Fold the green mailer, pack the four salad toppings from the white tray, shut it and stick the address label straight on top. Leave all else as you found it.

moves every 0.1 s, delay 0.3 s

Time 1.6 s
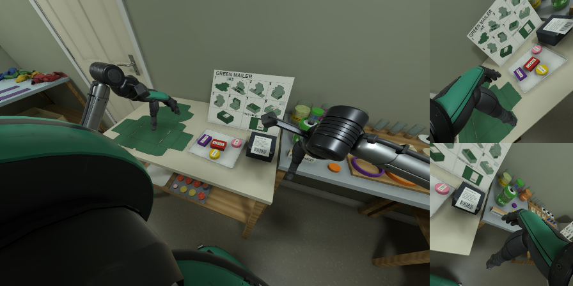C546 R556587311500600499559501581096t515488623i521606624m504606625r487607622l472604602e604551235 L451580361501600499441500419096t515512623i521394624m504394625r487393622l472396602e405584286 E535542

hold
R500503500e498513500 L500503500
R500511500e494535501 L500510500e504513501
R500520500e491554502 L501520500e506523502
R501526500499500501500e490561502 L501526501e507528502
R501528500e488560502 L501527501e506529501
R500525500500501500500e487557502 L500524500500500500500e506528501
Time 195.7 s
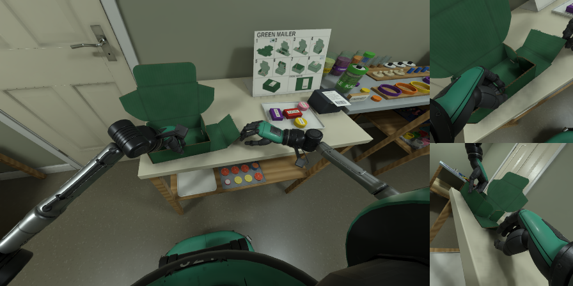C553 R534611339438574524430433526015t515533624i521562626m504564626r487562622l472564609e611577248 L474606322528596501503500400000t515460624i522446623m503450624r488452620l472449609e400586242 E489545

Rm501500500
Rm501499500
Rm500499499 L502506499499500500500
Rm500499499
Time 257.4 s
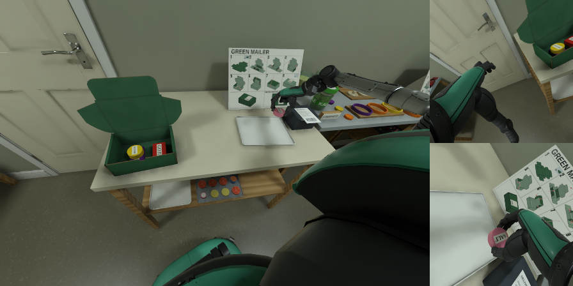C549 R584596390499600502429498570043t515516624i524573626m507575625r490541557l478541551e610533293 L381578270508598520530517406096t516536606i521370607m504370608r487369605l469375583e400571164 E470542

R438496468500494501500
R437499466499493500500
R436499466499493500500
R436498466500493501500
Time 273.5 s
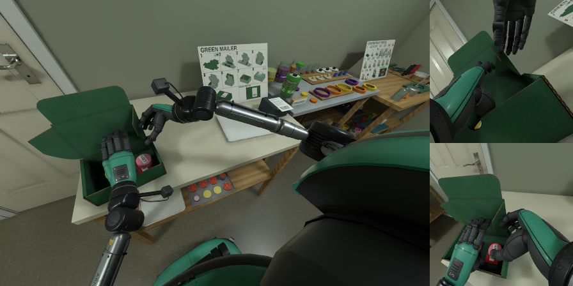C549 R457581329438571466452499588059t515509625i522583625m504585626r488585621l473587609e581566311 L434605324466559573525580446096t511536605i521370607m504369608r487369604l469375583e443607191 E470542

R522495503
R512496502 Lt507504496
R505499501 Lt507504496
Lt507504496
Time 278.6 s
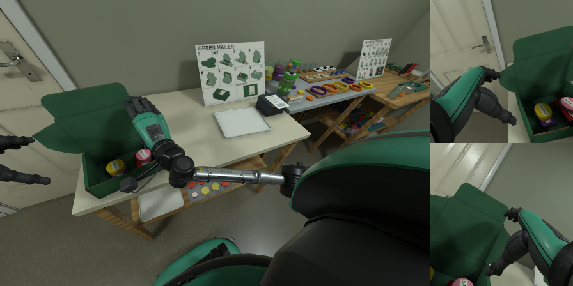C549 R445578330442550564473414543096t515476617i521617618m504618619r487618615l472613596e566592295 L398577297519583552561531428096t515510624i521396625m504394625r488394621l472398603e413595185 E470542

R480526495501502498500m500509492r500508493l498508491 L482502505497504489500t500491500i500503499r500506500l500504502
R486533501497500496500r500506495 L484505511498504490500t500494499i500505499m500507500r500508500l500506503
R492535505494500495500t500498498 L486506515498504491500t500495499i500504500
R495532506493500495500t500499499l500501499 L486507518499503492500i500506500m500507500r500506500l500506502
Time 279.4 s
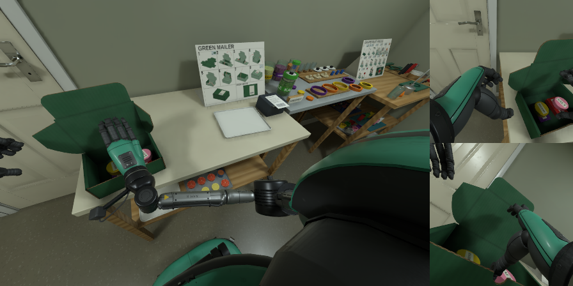C549 R429597326449551569470414541096t515464607i522630607m504630608r487631605l469625583e547599287 L385579301552575541557505418069t515495625i521411625m505410625r488410621l472409609e403589194 E470542

R499507501 L495502507500501497500m500504500
R500504501499500499500 L497501503t499500500m501500500
L499501501t500492500i500505500m500502500
R500500500 Lt500499500i500501500m500501500
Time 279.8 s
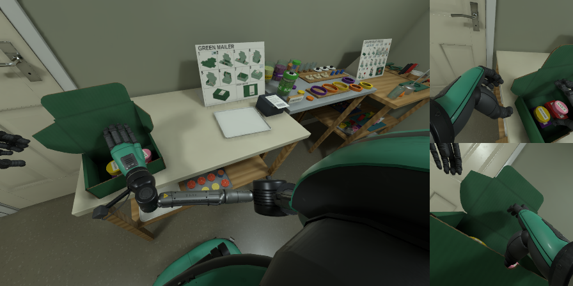C549 R429604327452558566466419547096t515464606i522630607m504630608r487631605l469625583e546599287 L381581307560571537553500415058t515490625i521417625m504417625r488417621l472415609e400587202 E470542

Lt500495500i500503500m500502500
Lt500502500i500498500
hold
hold
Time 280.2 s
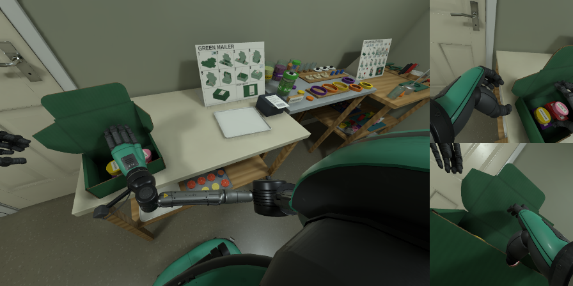C549 R429605327452559566465419547096t515464606i522630607m504630608r487631605l469625583e546600287 L381581307560571538553500415052t515487625i521420625m504418625r488417621l472415609e400587203 E470542

R500499499
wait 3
R500501499
hold
R500502500
R500503500
hold
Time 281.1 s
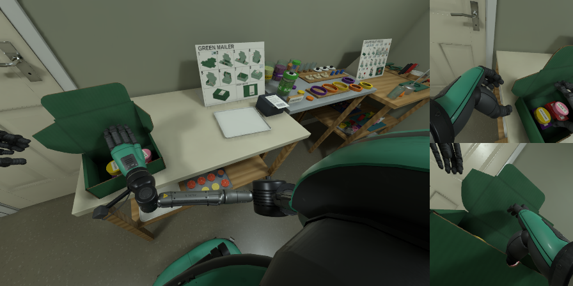C549 R428605327452559566465419547096t515464606i522630607m504630608r487631605l469625583e545600287 L381581307560571538553500415054t515488625i521419625m504419625r488417621l472415609e400587203 E470542

R500503500
Rt500499499
R500502501500500500500
hold
Rt501498498
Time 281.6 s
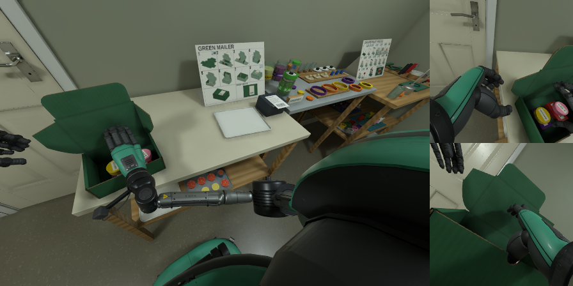C549 R428605327452559565465419547096t515465607i522630607m504630608r487631605l469625583e545600287 L381581308560571538553500415054t515488625i521419625m504419625r488417621l472415609e400587203 E470542

L501500501
L504500502
L509500504
Rt500498499 L516501506
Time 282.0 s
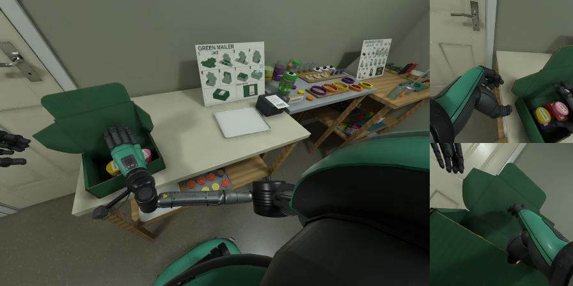C549 R428605327452559565465419548096t515464606i522630607m504630608r487631605l469625583e545600287 L381581308560571538553500415054t515488625i521419625m504419625r488417621l472415609e400587203 E470542

L521501506
Rt500498499 L525501503
Rt500498499 L527500498
Rt499498499 L528500492
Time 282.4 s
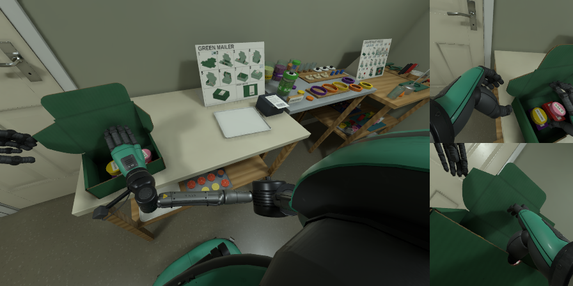C549 R428605327452559565465419548096t515464606i522630607m504630608r487631605l469625583e545600287 L386581309560571538553500415054t515488625i521419625m504419625r488417621l472415609e401588203 E470542

L527500488
L528500489500501499500i501501500
Rt500499498 L530500495
Rt502499498m501501500 L531500504i502504500
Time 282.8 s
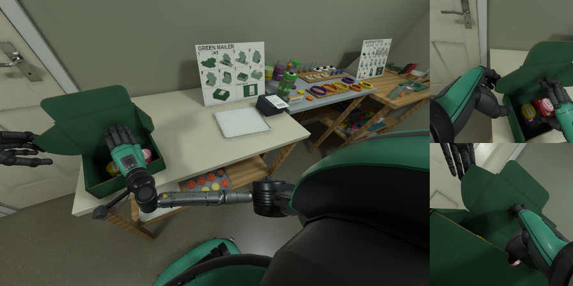C549 R428605327452559565465419548096t514463606i522630607m504630608r487631605l469625583e545600287 L396582307559571538554500416055t515488625i520416625m504418625r488417621l472415609e405591200 E470542

Rt501499498 L529500511i502505500
R500502500t502499499 L524500516
Rt504499499 L518500517i501504501
Rt505498498 L511500515
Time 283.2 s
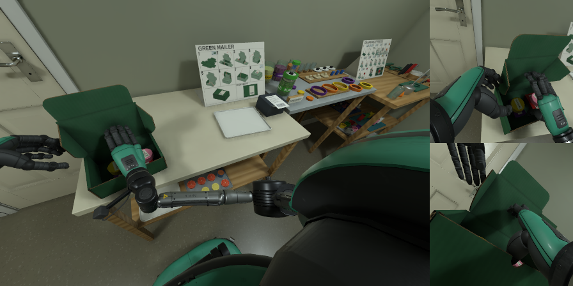C549 R428605327452559565465419547096t512463605i522630607m503630608r487631605l469625583e545600287 L407582306559571538554500416056t515488625i520416625m504419625r488417621l472415609e408593197 E470542

Rt506498498 L506499510
Rt506498498 L500500502i501499500
L494500493i500498500
Rt504497497 L488499483i500497500
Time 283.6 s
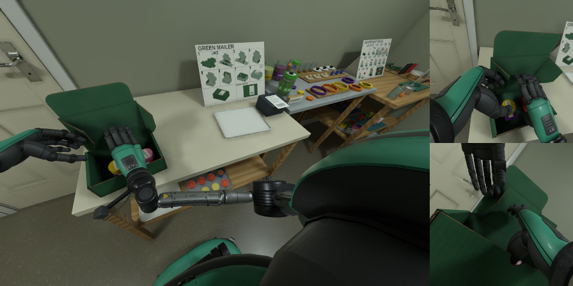C549 R428605327452559565465419547096t513464606i522630607m504631608r487631605l469625583e545600287 L414582312560571537553499415053t515488625i521422626m504419625r488417621l472415609e409594202 E470542

L483496476i500497500
L480492472500500501500i500497499e498497480
Rt502496496 L479487473499500502500t500498499i500501499m500502500r500503500l500503500
Rt501496496 L480480483497500504500t500494500i500503500m500501500
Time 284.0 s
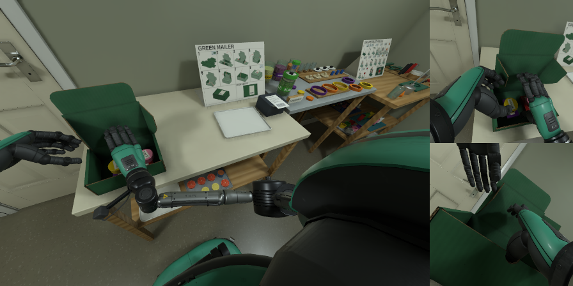C549 R428605327452559565465419548096t516464606i522630607m504631608r487631605l469625583e545600287 L411581308560571538554500416054t515488625i521420626m504419625r488417621l472415609e409594200 E470542

L484473496495500507500t501486499i499508500m500503500r500505500l500505500
Rt500496496 L489466511493500510500t500499500i500502500r500502500
L493462523492500512500t500497500i500503500m500503500r500505500l500505500
Rt500496496 L495459529492500513500t500488497i500508499m500506499
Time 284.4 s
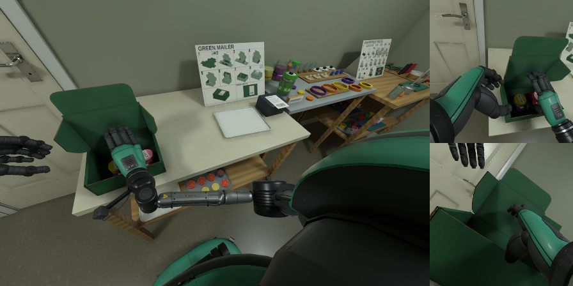C549 R428605327452559565465419548096t517464606i522630607m504631608r487631605l469625583e545600287 L402575299557574536554500416049t515484624i521421625m504420625r488420621l472418609e406591194 E470542

Rt499496496 L497459532491500514500t500497500i500505500m500504500r500504500l500504500
L499461534491499514500m500504500r500504500
L502465536492499514500t500500501i500501500m500501500
Rt499496496 L507473540492500514500t500502500i500499500m500501500r500501500
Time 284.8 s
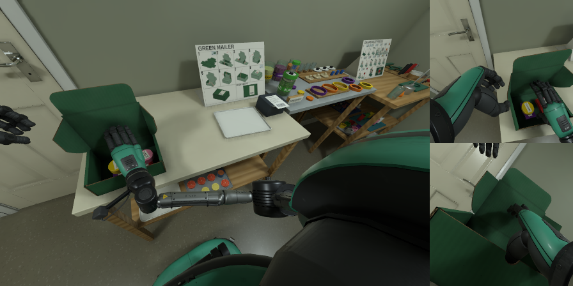C549 R428605326452559565465419548096t516463605i522630607m504631608r487631605l469625583e545600287 L400560308543586526553500415032t516474623i521428625m504425625r488425621l472423609e393578209 E470542

L511480543492500514500t500502500m500501500
L515487546492500514500
L517492547493500514500
L517494544494500513500
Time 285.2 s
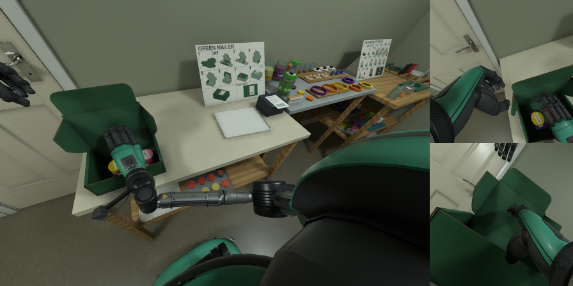C549 R428605327452559565465419548096t515463605i522630607m504631608r487631605l469625583e545600287 L401547323525596514553499415033t515476624i521429625m504427625r488428621l472425609e391562232 E470542

Rt499496496 L515495537495500511500
L511497527496500508500
L507499518498500505500
L504500509
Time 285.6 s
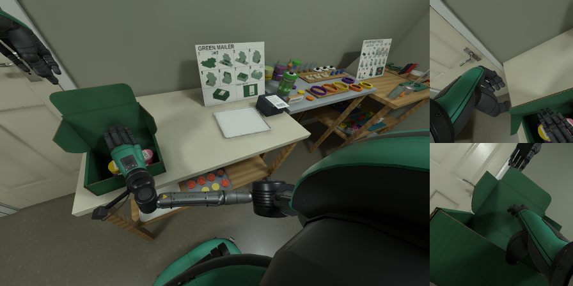C549 R428605326452559565465419548096t515463605i522630607m504631608r487631605l469625583e545600287 L408544342504600502553499415035t515478624i521428625m504428625r488427621l472425609e402545253 E470542

hold
hold
Rt499496496
hold
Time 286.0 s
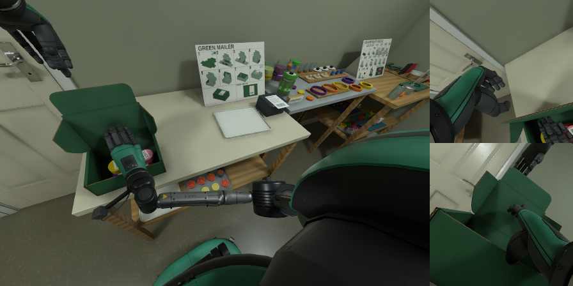C549 R428605326452559565465419548096t515463605i522630607m504631608r487631605l469625583e545600287 L410544347500600500553500415035t515478624i521428625m504428625r488427621l472425609e406542257 E470542

L503502501
L506506502
L511512504
L515517505
L519519504
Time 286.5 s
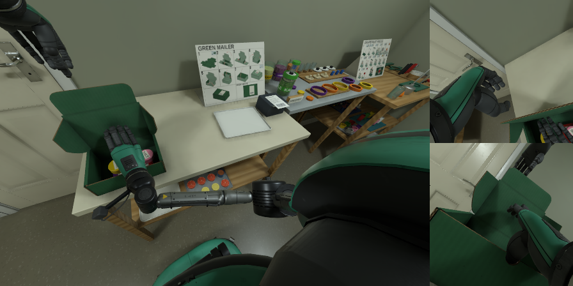C549 R428605326452559565465419548096t515463605i522630607m504631608r487631605l469625583e545600287 L410544347500600500553500415035t515478624i521428625m504428625r488427621l472425609e406543257 E470542

L520519501
L520515494
L518511488
L515508482
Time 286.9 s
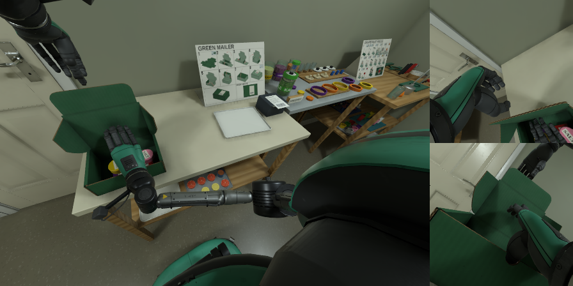C549 R428605326452559565465419548096t515463605i522630607m504631608r487631605l469625583e545600287 L416550349500600500553500415035t515478624i521428625m504428625r488427621l472425609e407546258 E470542

L513508478e491511489
L512510477
Rr500501499 L510514479
Rr500502498 L508520484t499503501
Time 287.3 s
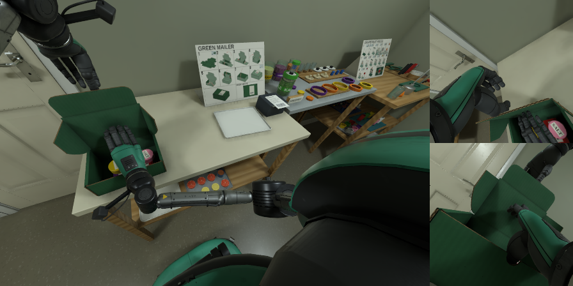C549 R428605326452559565465419548096t514463605i522630607m504631608r487630605l469625583e545600287 L423555344500600500554500416034t515477624i521428625m504428625r488427621l472425609e407552256 E470542

Rt502496496 L506524489499501500500t499505501
Rr499504498 L503527494t498509502
Rm499503499r499505498 L501528498t498512502
Rt503495495m499505498r499506497 L499526501t498516503
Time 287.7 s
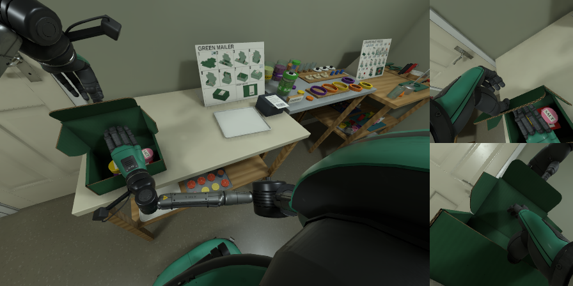C549 R428605326452558566466418547096t513463605i522630607m505628609r488628606l469625583e545600287 L427561335500600501554501416028t516471623i521428625m504428625r488427621l472425609e403559251 E470542

Rt503494495r499507496 L499523502t498520503
Rm498507497r499509496 L499515501t498523504
Rt504493494m498509496 L500506499t497526504
Rm498510496r499511495 L500494499t497530504
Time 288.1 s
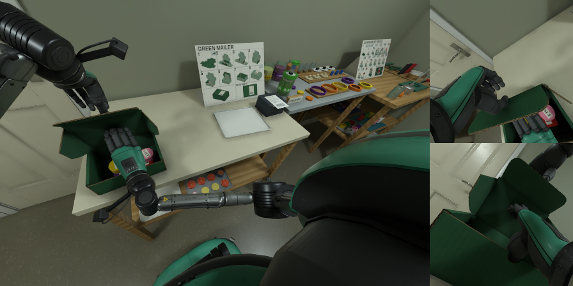C549 R429605326452557567466418546096t513465606i522630607m505626610r488625607l469625583e545600287 L428567335500600501554501416023t516466622i521428625m504428625r488427621l472425609e403562249 E470542

R498502508i499501500m498511495r499512494 L500484499t496532503
R499498508497502498500t505492494r498513493 L497477500501503500500t496533502
R501494508497505498500t504497499i500498502m499504499r499507497l501498502 L492477501502506501500t496533500i500499500m500499500r500499500l501499500
R502490506496506499500t500504504i500496502m499499501r499501500 L485479498504510502500t496530499i500498501m500498501r500498500l501498500
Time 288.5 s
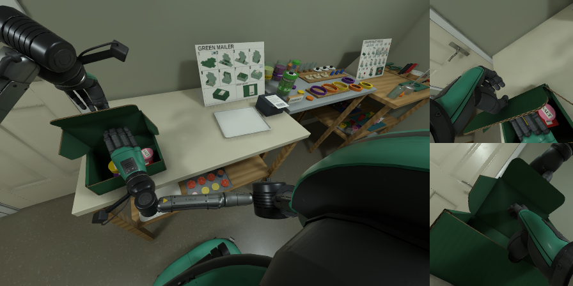C549 R429605325452557567467418546096t513465606i521629607m504626610r488625607l469625583e545600286 L427567335500600500554500416023t517466623i521428625m504428625r488427621l472425609e403561249 E470542

R504486502496506499500t498512509i500493504m499494503r499494505l501496505 L479483494506515502500t496524497i500497500m500496500r500497500l500497500
R505483499496505498500t499520512i500489505m499493503 L473485489508520502500i500496500m500496500r500496500l500496500
R505483497497504498500t501523512i500488506m500493503r499498502 L470487485509523503500t499510498m500496500r500495500l500495500
R504484495497502498500t501521509i500490505m500494503r500500501l501498502e497499501 L470488483511524503500t501485501i500503499m500500499
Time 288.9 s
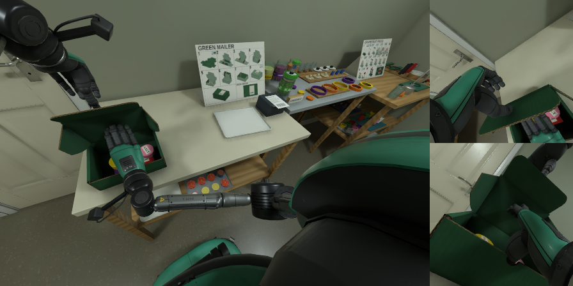C549 R429603326457558569468419549096t516464607i521628608m505630608r488629606l470623585e544600285 L424557335499600504547504412050t516492625i521427625m504427625r488426621l473424609e402557249 E470542

R503486494496501498500r500498501l501498502 L472491483512523502500t502473501i500507499m500502499r500496500l500496500
R504485494496500498500t500508503i500497502m500497502r500497502l501498502 L476496484512522500500t502464498i499511498m500505498
R504485493496500498500t499477490i500511496m500505500 L480500486512522497500t502474497i499507499m500502499r500497500l500497500
R505485492496500498500t499481493i500506500m500500504r500493505l501494505 L484505487513521495500t500509500i500487501m500492501
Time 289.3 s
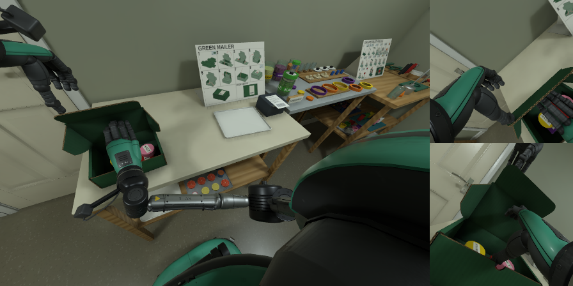C549 R431597325462562569470421554096t516488621i521615615m504621612r487624610l471620589e542601284 L413552330498598517518517403064t514503624i521424625m504423625r488421621l473419609e392560235 E470542

R507487491496499498500t500491498i500498505m500493508r500489508l500490509 L487509488514521494500t499513502i501490502m500497502r500504500l500504500
R510489488497497498500i500491507m500489508r500489507l500490508 L488512488515521493500t499518501i501487501m500493501r500499500l500499500
R513491485498495498500t500506504i500488508m500488508r500489506l500490507 L489512489515521493500t500504500i500498500m500500501r500502500l500502500
R516493482499493499500t500506504m500489505r500495503l500496503e519500503 L489513490514521493500t500507500i500494500m500494500r500495500l500496500
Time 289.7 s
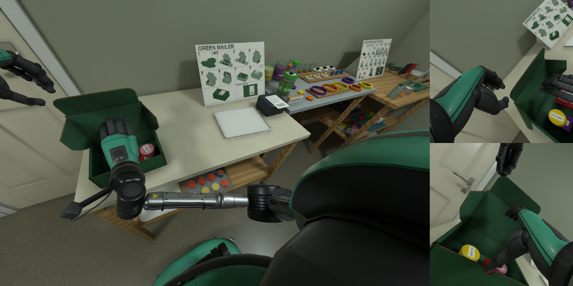C549 R433591322463567565467425558096t515479617i521621614m504623614r488620613l472617592e541601284 L404551325510593535488536407028t516471623i520431624m504424624r488418621l472415609e388566220 E470542

R519495481500492500500i500492504m500494503r500496501l500496503e525499504 L490513490514521493500t500502500i500498500m500498500r500499500l500499500
R520496483500490501500t500507503i500492503m500495501r500496500e531497506 L490513490514521493500t500507500i500494500m500494500r500494500l501496500
R521495488500488501500t500508502m500495500r500495500l500496502 L491512491514521493500t500502500i500498500m500499500r500498500l500498500
R522493497501486501500t500510502i500496501m500495500r500494500l500497502 L495512494513519494500t500505500i500495500m500495500r500495500l501497500
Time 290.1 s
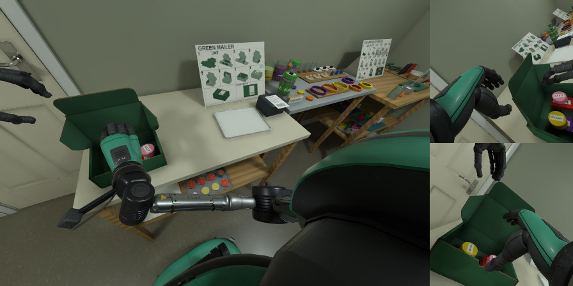C549 R438587315461570560462428558096t515483621i521609623m504608624r488607621l472605602e546601284 L400555321531582548467557425052t515487624i521419625m504419626r488419621l472417609e391574212 E470542

R524492507502483502500t500505501i500494500m500495500r500494500l500495502 L501512497511516495500
R525490517502479503500t500506500i500497500m500495500r500495500l501496502 L507511501508512496500
R525489523502477503500i500497499m500495500r500494500l501497502 L510508503505508497500
R525487526502476503500t500504500i500496500m500495500r500494500 L510505504l500499500
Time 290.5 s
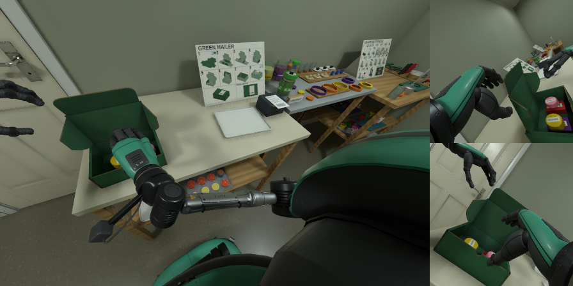C549 R446584310450569553453427550093t515493624i521601626m504601625r488601621l472601604e561598287 L397560317554567551455574450062t515492624i521415625m504415625r488414621l473412609e396579217 E470542

R525487527501476503500t499505500m500495500r500494500l500497501 L508504503
R522487529501476503500t499505500i500495500m500495500r500495500l500495502 L505502502l499498500
R518487530501476503500m500495500l500496502
R510485533501475503500t500503500i500496500m500496500
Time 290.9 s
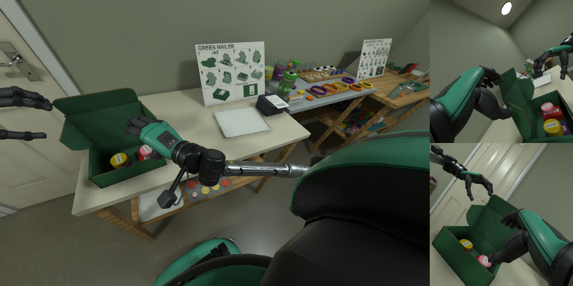C549 R456580317434565536443424532081t516499624i521595625m504595625r488594621l473597606e586579297 L400563318563560550453580463067t515494624i521412625m504412625r488412621l473411609e399581221 E470542

R502482536501475502500t500505500m500499500e490470524
R493481537500477501500t501514500i500494500m500497500
R487483534500479500500t500502500i500499500m500499500
R482486525500482500500t500496500
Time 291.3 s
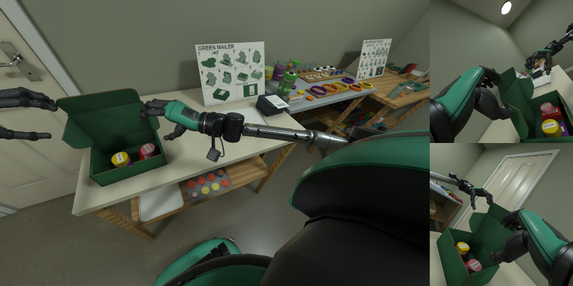C549 R463574329422562512439421510071t515504624i521590625m504589625r488589621l473591609e597560303 L402564318563560550453580463067t515495624i521412625m504412625r488412621l473411609e399581222 E470542

R481490516500487500500
R484495506500493500500 Lm499499500
R488499499
R492501496500499500500r500504501
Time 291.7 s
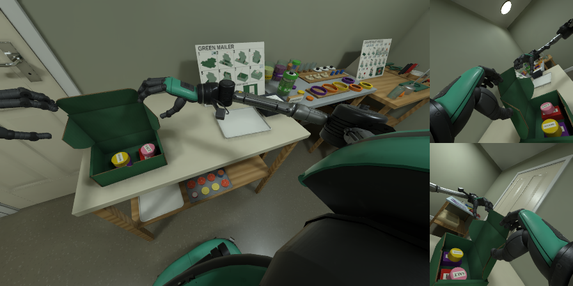C549 R458566343422561486440420490065t515508625i521588626m504588625r488589621l473591609e581555316 L402564318563560550453580463067t515495624i521412625m504412625r488412621l473411609e399581222 E470542

Rr500506501 Lm501496501
R497502497500499500500r500507501 Lm501494501
Rr500508501 Lm501493501
Rr500509501
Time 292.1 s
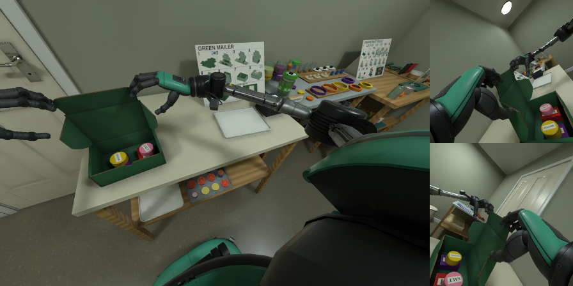C549 R455564344422560484441420488068t515505625i521588626m504588625r488584621l473591609e577556317 L401564318563560550454580463066t515495624i521412625m503415624r488412621l473411609e399581222 E470542

Rt500497500i500503500m500504500r500512501l500503499 L502501501m501492502
R501501496t500491500i500509500m500509500r500519500l499507497 L498499500499501501500m502491502
R505501495500500499500t500486499i500511500m500514500r501524499l500510496 L493497499499500501500
R508501492501503500500t500484497i500516497m500517499r501529496l500511495 L490493499497497501500m501491501
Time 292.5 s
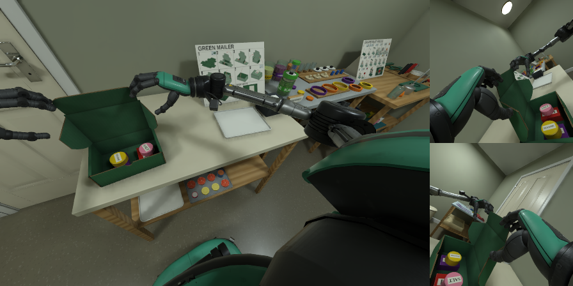C549 R455565345422560484441420488068t515505625i521588626m504588625r487585621l473591609e578556317 L401564318563559550454580463066t515495624i521412625m503415624r488412621l473411609e399581221 E470542

R509502489501507500500t501484494i500517494m500517495r501531488l500513493 L488489501494493502500t500496500i500503500m500499500r500503500l500501500
R507505485500513499500t501484493i500518491m500516492r500515492l500514491 L488486504491489503500t500495500i500502500m499502499r500504500l500503500
R501506481500518499500t500483491i500518489m500514491r500510492l499514489 L490485507489485503500t501486500i500507500m499506499r500504500l500503500
R494508477500521500500t497483488i500514489m500517488r500506493l498514487 L493484510487481503500t500498500i500502500m500501499l499497499
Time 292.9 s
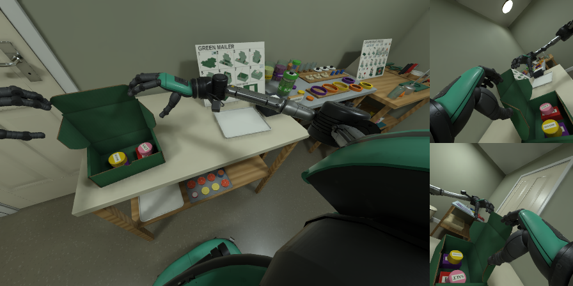C549 R457565343421560486441420490096t515490623i521604624m504605625r488613620l473602604e583556314 L397562318561561550454579459070t515495624i521412625m505407626r488412621l473411609e397579221 E470542

R489509475500523500500t499488490i500512490m500513490r500504494 L496484513485479504500t500497500i500505500m500506500r500505500l499498499
R485511476500524499500t501494494r500504495l498507492 L497485514485479504500i500504500r500505500l499497498
R483511479500524499500t501497497l499505495 L497485515485479504500t500496500i500505500m500507500r500505500l499501499
R480512481500524499500r500502498 L497485515485479504500i500505500m500505500r500504500l499504498
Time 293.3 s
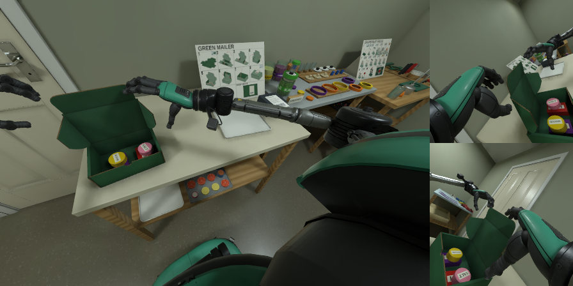C549 R457568337421561504439421503096t515471614i521623613m504622615r488627610l472617592e589556311 L394557321549571550461569439055t516485624i521417625m504412625r488416621l473417611e394576218 E470542

R478514482500524499500 L497485515485479503500t500496500i500505500m500505500r500505500l499503498
R478514483500524499500e453539499 L498486516485479503500t500497500m500505500l499490497
R478514485500524499500e447539495 L500487519485479502500t500497500m500505500
R478512489501523500500e446536489 L503489522485480501500i500502500m500501500l500496500
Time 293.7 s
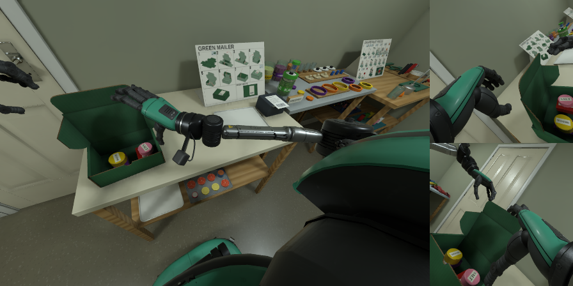C549 R450573328428562530443422524096t515464607i521630607m504630608r488630605l469625584e583565310 L392552327530585544480550416048t515484624i521422625m504419625r488422622l473419611e388568218 E470542

R479509494503521502500e450531485 L505491523484480500500t500490498i500506499m500502499r500502500l501502500
R481506501506518505500 L509492525484480499500t500498500i500502500m500504500l501507500
R483505507508515507500 L512494526485480499500t500491498i500505499l500510500
R484506513509512507500 L517497527487483500500t500503501i500498501m500501501l500502500
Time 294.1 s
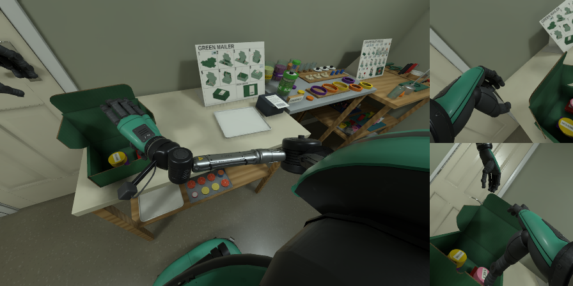C549 R440580323443562554455422543096t515464607i521630607m504630608r488631604l470624585e558584307 L392547336515595527509526404040t515480624i521426625m504424625r488425622l472412609e389554232 E470542

R485511514509509507500 L523501528489486502500m500501500l500507500
R488519513507506505500 L531505528492489504500
R491527512504504503500 L536508528494492505500l500505500e526485529
R493532510501502500500 L536509525496494505500
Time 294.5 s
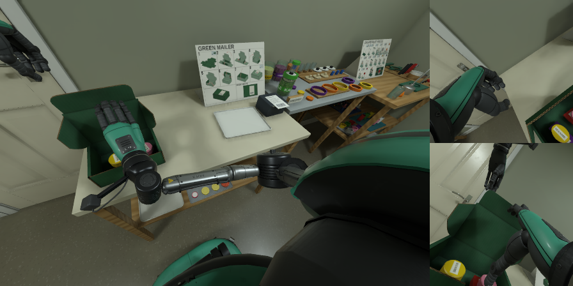C549 R434582327451552570470415542096t515463607i521630607m504630608r488631604l470624585e547589303 L397545344512599511532507405030t515474623i521430625m504427625r488427622l472421609e394546245 E470542

R495534507498500498500e496502497 L532508521497496505500
R497530505496500498500 L524506515498498504500
R498524504495500498500 L516504509499499503500
R498518502496500497500 L508502504
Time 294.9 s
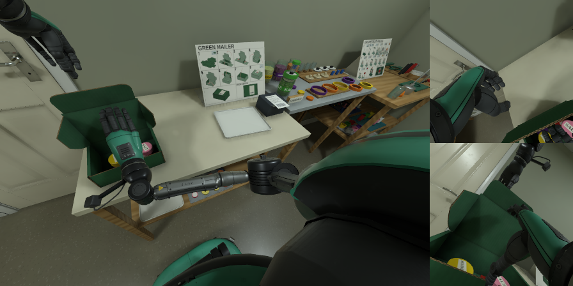C549 R429593333454545576476411538096t515463607i521630607m504630608r488631604l470624584e542591299 L412548356504600502544500410035t515478624i521428626m504428625r488427622l473425609e408538259 E470542

R498512501497500497500t499500499
R499508501498500498500 L500500500500500500500
R500505501t500500499
R501504501499500500500t501499499
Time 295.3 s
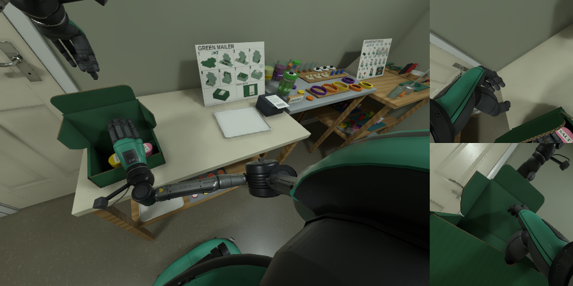C549 R428603334455551574474414543096t515464607i521630607m504630608r488631604l470624584e541592298 L418550360500600500546500411035t515478624i521428626m504428625r488427622l473425609e411538262 E470542

Rt502498499
R500503501t502497498
Rt502496498
hold
